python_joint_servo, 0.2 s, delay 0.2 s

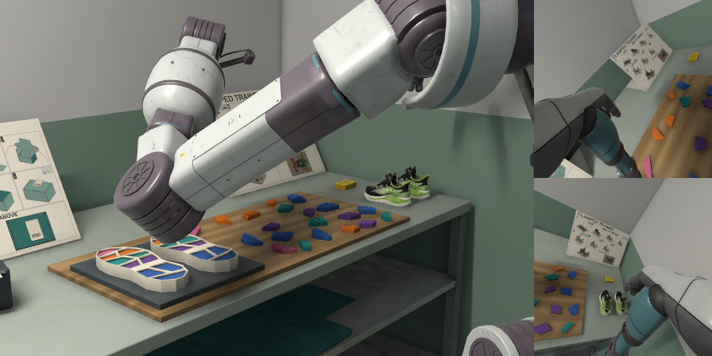R joints 72 48 -49 120 -130 96 -125, 651 -183 333, 0 0 -100, 100 0 0, 119, tips 21 -14 152, 30 130 154, 6 130 155. L joints 42 44 -14 109 41 -90 22, 697 360 236, 0 0 -100, -100 3 0, 80, tips 21 12 152, 21 -122 155, 8 -54 93. Torso joints 556. Base. Camera -872 719 539, 92 -30 -24, -31 -95 0
right.servo_j([1.254, 0.837, -0.857, 2.098, -2.273, 1.675, -2.188])
right.gripper.move(0.119)
right.move_thumb(0.021, -0.014, 0.152)
right.move_index(0.030, 0.130, 0.154)
right.move_middle(0.006, 0.130, 0.155)
left.servo_j([0.738, 0.762, -0.249, 1.900, 0.719, -1.564, 0.381])
left.gripper.move(0.080)
left.move_thumb(0.021, 0.012, 0.152)
left.move_index(0.021, -0.122, 0.155)
left.move_middle(0.008, -0.054, 0.093)
torso.move(0.556)
base.move(0.000, 0.000, 0.000)

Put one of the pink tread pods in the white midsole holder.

left.servo_j([0.715, 0.785, -0.238, 1.867, 0.829, -1.491, 0.214])
left.gripper.move(0.058)
left.move_thumb(0.021, -0.002, 0.154)
left.move_index(0.022, -0.105, 0.155)
left.move_middle(0.008, -0.055, 0.093)
